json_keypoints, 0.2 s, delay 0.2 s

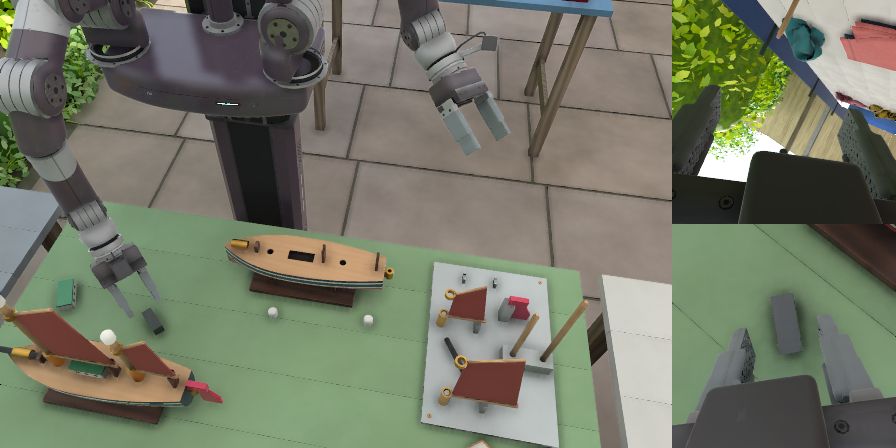R 458 -73 56, 38 44 -81, 76 -65 0, 52. L 211 565 405, 62 60 -50, -78 56 -29, 94. Base. Camera 921 431 1028, -60 -11 -79, -18 98 0
{"right": {"points": [411.7, -125.7, 153.6, 430.8, -49.3, 56.3, 485.0, -96.0, 56.5]}, "left": {"points": [136.3, 492.5, 464.8, 166.4, 596.8, 388.2, 255.1, 533.4, 421.6]}, "base": [0.0, 0.0, 0.000]}

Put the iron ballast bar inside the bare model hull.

{"right": {"points": [417.7, -119.0, 141.5, 436.8, -42.6, 44.1, 490.9, -89.5, 44.2]}, "left": {"points": [136.5, 492.4, 464.7, 166.7, 596.7, 388.2, 255.3, 533.3, 421.7]}}
